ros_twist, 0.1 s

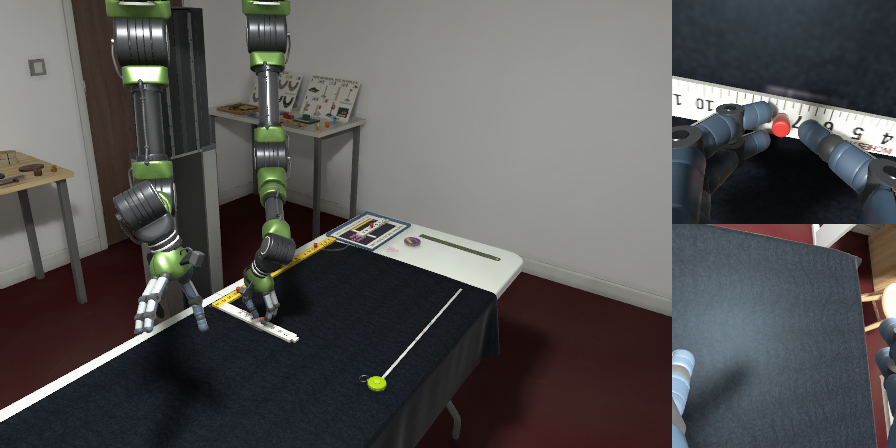R 520 -532 309, 47 -40 -79, 0 -89 46, 126, tips 0 -75 146, 12 74 147, -12 74 147. L 342 -110 41, 4 1 -100, -99 -10 -5, 19, tips 0 19 145, 12 -17 147, -12 -17 147. Base. Camera 1257 -1072 903, -52 75 -40, 81 58 3

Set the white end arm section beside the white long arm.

right_twist: {linear: {x: 0.000, y: 0.000, z: 0.000}, angular: {x: 0.00, y: 0.00, z: 0.00}}
right_gripper: {position: 0.126}
right_thumb: {thumb_x: 0.000, thumb_y: 0.000, thumb_z: 0.000}
right_index: {index_x: 0.000, index_y: 0.000, index_z: 0.000}
right_middle: {middle_x: 0.000, middle_y: 0.000, middle_z: 0.000}
left_twist: {linear: {x: 0.001, y: -0.007, z: 0.101}, angular: {x: 0.00, y: 0.00, z: 0.00}}
left_gripper: {position: 0.018}
left_thumb: {thumb_x: 0.000, thumb_y: 0.000, thumb_z: 0.000}
left_index: {index_x: 0.000, index_y: 0.000, index_z: 0.000}
left_middle: {middle_x: 0.000, middle_y: 0.000, middle_z: 0.000}
cmd_vel: {linear: {x: 0.000, y: 0.000}, angular: {z: 0.00}}
